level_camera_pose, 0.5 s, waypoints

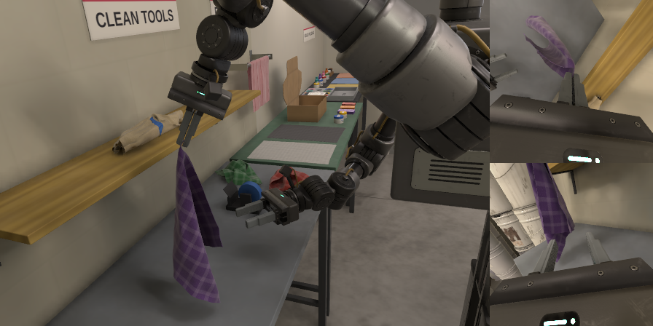R -34 465 775, -91 4 -41, -41 1 91, 51. L -139 226 692, -46 89 1, -89 -46 0, 2. Base. Camera 637, -3 38 92, 100 8 0
R492616444409504459459501591051 L465556423454589501411454500002 B500500500

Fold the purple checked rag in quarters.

R490617440408506461461501592048 L462557422457590488414456473000
